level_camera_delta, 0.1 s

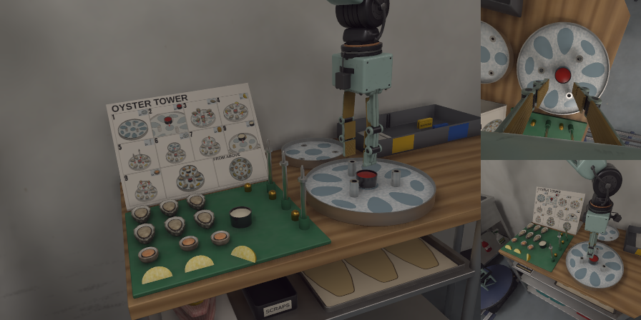R 265 380 916, 1 100 1, 39 1 -92, 66. Base. Camera 505, -3 38 92, 100 9 0

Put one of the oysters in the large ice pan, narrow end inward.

R452460490499480501500 B500500500
